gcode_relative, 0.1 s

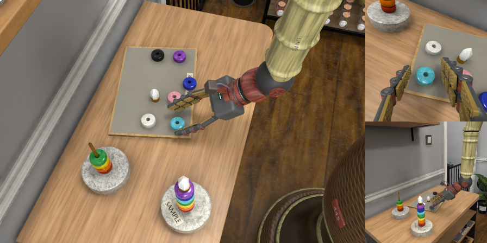R 535 -282 54, 76 -8 -64, 5 -98 18, 59. Camera 538 169 830, -1 -50 -87, -100 9 -4

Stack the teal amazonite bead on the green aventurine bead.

G91 G1 X0.0 Y-0.2 Z-3.8
